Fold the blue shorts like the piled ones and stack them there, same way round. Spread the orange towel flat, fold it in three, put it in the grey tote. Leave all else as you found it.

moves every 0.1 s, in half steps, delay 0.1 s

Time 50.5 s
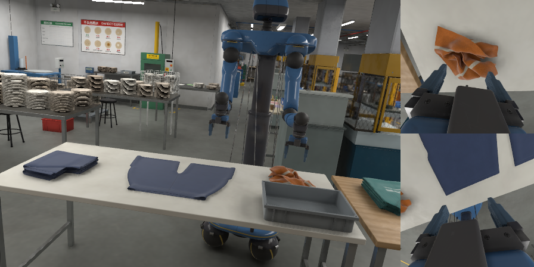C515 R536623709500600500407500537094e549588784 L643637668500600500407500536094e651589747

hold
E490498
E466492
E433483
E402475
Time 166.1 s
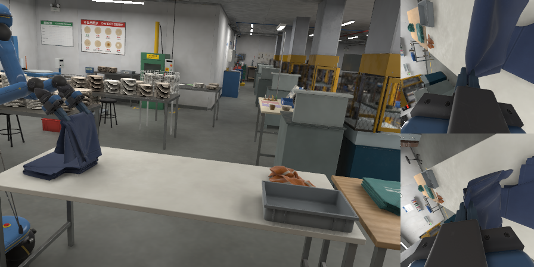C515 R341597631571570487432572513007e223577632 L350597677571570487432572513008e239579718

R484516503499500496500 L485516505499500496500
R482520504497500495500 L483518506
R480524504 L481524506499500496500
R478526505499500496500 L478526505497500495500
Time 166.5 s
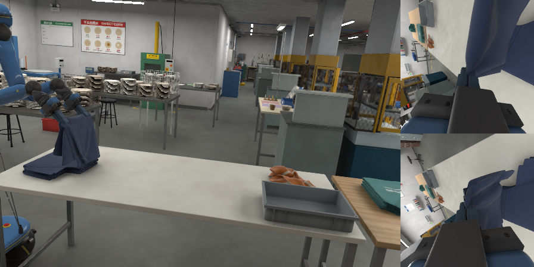C515 R339601632572568486433573513007e219579632 L348601678572568487433573513008e235581719

R478530505499502494500 L477530505497500495500
R478532505 L478530505499500494500
R478532505499500496500 L480532504
R478530505 L478532505499500496500
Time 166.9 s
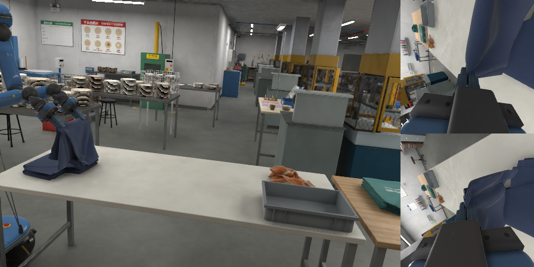C515 R334609633574565485436576512007e210583632 L342609679574565486436576512008e227584723

R478528503499500496500 L477528505499500496500
R476528503499500496500 L475526505499500496500
R473524506499500496500 L473526506
R469522507 L473524506499500496500
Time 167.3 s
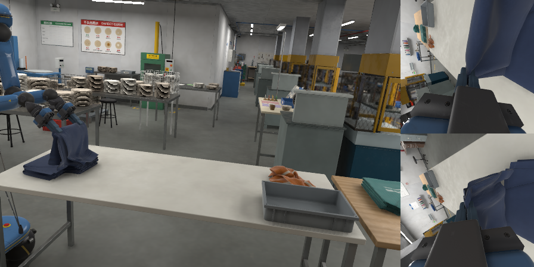C515 R329615634576564485437577512007e206584632 L338614680576564485437577512008e222585725

R469522507500500498500 L471522506
R470522504499500496500 L468520505500500498500
R468522505 L468522505499500496500
R469522507500500498500 L469522507
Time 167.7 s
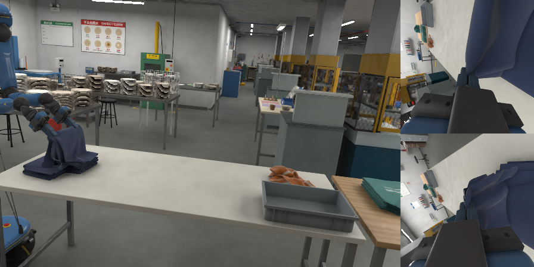C515 R323620635577562485439578512007e198586632 L332620682577562485439578512008e216586728

R471524506500500498500 L471524506
R473526506500500498500 L473524506500500498500
R472526504500500498500 L471526506
R472526504 L473526506500500498500
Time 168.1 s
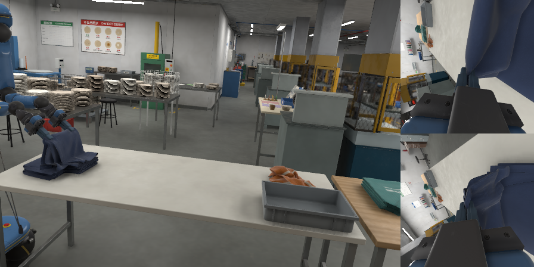C515 R316625636578561485440579512007e192587631 L325625683578561485440579512008e210587731

R473526506500500498500 L473528506
R473528506 L473528506500500498500
R475528505 L473526506
R474528503500500498500 L475526505
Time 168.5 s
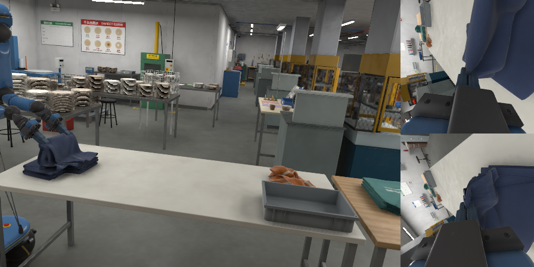C515 R310631638578560485441580511007e186587630 L319632684578560485441580512008e205588734

R474528503 L475528505500500498500
R475528505 L475528505
R475526505 L475530505
R474528503500500498500 L475528505
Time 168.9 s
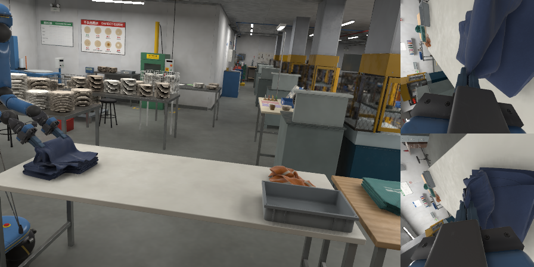C515 R304638639579560485441580511007e182588629 L313638685579559484442580511008e200588736

R474530503 L475528505500500498500
R475528505 L475528505
R475530505 L475530505
R477528505500500498500 L477530505500500498500
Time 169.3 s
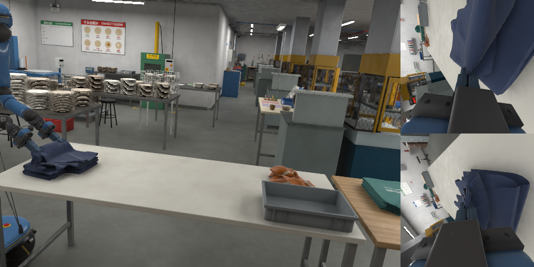C515 R299644640579559485442581511007e178588628 L308644686579559484442581511008e197587738

R476528503 L477528505
R477528505500500498500 L477528505500500498500
R478526505 L478526505
R480522502500500498500 L480522504
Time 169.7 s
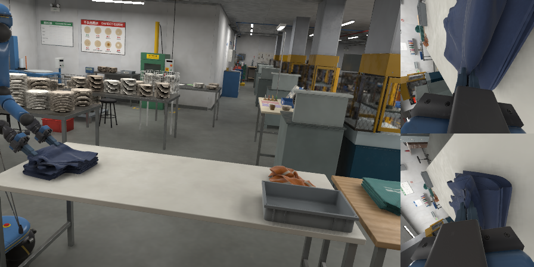C515 R293651641580558485443581511007e175587627 L302651687580558484443582511008e195587740

R484518503 L484518503500498498500
R488514502 L488514502
R492510500 L492510502
R496508499 L494506501
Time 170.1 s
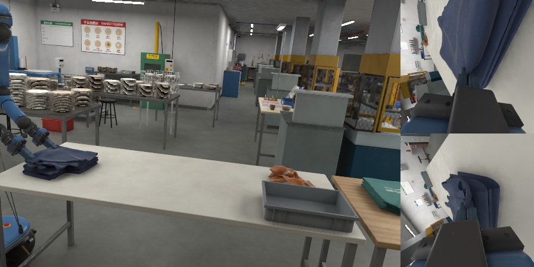C515 R290654642581557485444582511007e174587626 L299655688581557484444582511008e194587741

hold
hold
hold
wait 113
R502498500 L502498500
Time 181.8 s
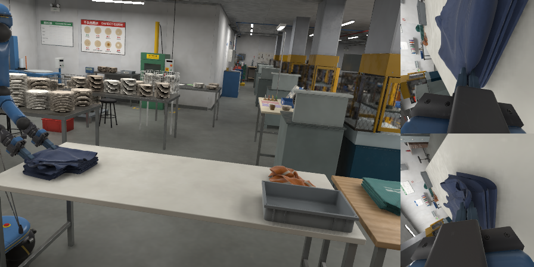C515 R289655642581557485444582511007e174587626 L298656688581557484444582511008e194587742

R506494499 L506494499
R510490498 L512488499
R516484497 L514482499500500502500
R522476495500500502500 L520474496
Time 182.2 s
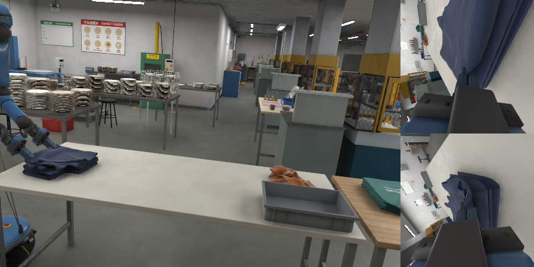C515 R290654641581557485444582511007e174587626 L299654688581557485444582511008e194587741

R524468497 L523468495500500502500
R526466497498500502500 L526466497500500502500
R527464494 L528464496500500502500
R527462494500500502500 L527464494500500502500
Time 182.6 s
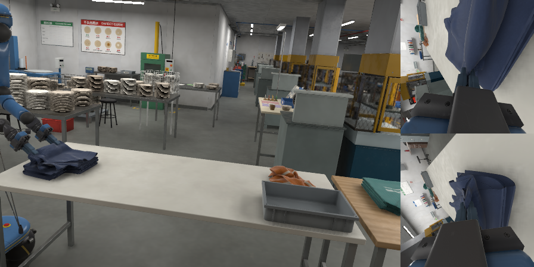C515 R296647640580559484442581511007e176587627 L304647687580559485442581511008e196587740

R525464495 L527462494
R526462497 L526462497
R525462495 L526462497500500502500
R525464495500500502500 L527464494
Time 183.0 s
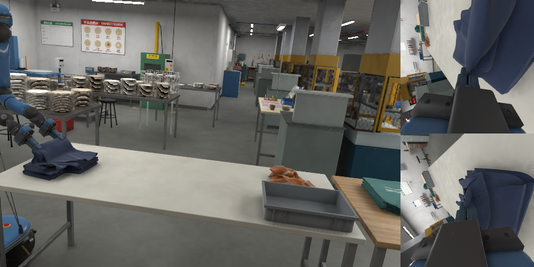C515 R302639639579559485442581511007e179588628 L310639686579560485441580512008e198587738

R527464494 L527464494
R529466494 L527466494
R529466494500502502500 L530466496500498500500
R530466496 L530468496500498502500
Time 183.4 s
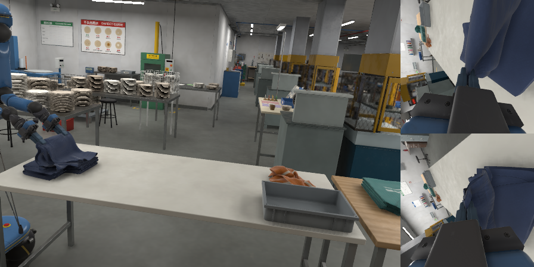C515 R308631638578560485441580511007e183588629 L317631684578560485441580512008e202588735

R526470497 L527468494
R522476495 L523474495
R518482496500500500500 L518480496500500500500
R512486498 L512486498
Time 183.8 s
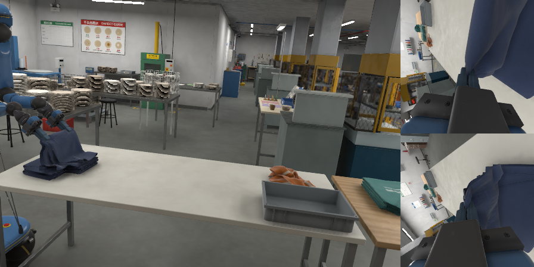C515 R313625637578561485440579512007e189587630 L322625683578561485440579512008e207588732

R506490499 L508490498
hold
R500498500
hold
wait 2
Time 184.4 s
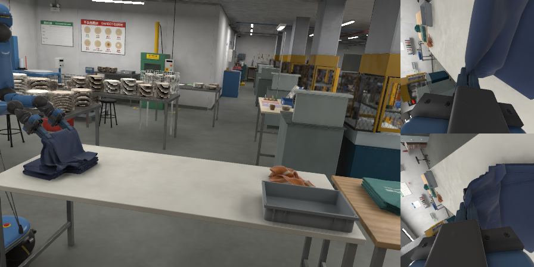C515 R315624637578561485440579512007e191587631 L324624683577562485440579512008e209587731

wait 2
R502496498 L502496500
R503494495 L503494497
R507492492 L505490493
R508490490500498500500 L506488489
R509488486 L509488486
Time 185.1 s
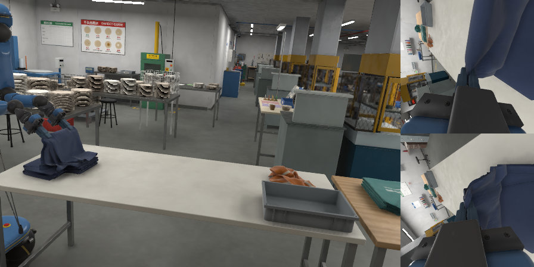C515 R316623636578561485440579512007e191587631 L325622682577562485439579512008e210587731

R508488482 L509490484
R506492480 L504494483
R500498482 L500500480
R494508481500500500500 L493508479
